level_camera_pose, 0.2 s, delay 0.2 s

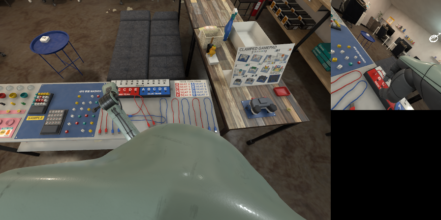R -337 728 487, -2 96 26, -40 -25 88, 12, tips 19 35 148, 21 78 150, 8 53 89, -13 48 80. Base. Camera 891, 0 88 47, 100 0 0
R416682372498596526460475588012t500500500i500500500m500500500r500500500 B500500500

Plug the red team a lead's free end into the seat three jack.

R423686367488598514495486599011t500499500i499500499m500500499r500500499
